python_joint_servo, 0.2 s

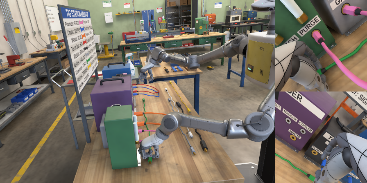R joints 45 49 -28 97 44 -81 36, 744 -343 185, 0 0 -100, 100 1 0, 16, tips 16 28 122, 17 73 123, 6 47 80, -11 44 71. L joints 42 34 -35 73 33 -60 28, 796 294 2, 0 0 -100, -100 8 0, 4, tips 17 -36 122, 19 -67 122, 7 -47 77, -11 -44 69. Torso joints 798. Base. Camera 831 1062 650, -1 -93 -36, -99 4 -9
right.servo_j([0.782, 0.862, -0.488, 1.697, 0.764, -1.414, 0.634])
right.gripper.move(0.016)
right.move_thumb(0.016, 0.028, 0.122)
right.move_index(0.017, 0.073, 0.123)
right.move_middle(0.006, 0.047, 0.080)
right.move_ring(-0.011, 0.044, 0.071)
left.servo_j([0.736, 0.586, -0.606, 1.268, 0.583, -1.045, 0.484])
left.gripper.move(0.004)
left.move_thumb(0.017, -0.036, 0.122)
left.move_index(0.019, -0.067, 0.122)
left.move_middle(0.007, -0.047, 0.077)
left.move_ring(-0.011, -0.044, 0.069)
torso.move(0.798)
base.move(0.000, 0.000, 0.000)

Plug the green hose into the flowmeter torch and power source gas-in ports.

right.servo_j([0.782, 0.862, -0.487, 1.698, 0.765, -1.414, 0.634])
right.move_thumb(0.015, 0.028, 0.122)
right.move_middle(0.007, 0.047, 0.080)
right.move_ring(-0.011, 0.043, 0.071)
left.servo_j([0.738, 0.593, -0.603, 1.282, 0.588, -1.061, 0.486])
left.gripper.move(0.000)
left.move_thumb(0.019, -0.054, 0.114)
left.move_index(0.022, -0.050, 0.114)
left.move_middle(0.007, -0.047, 0.074)
left.move_ring(-0.011, -0.044, 0.066)
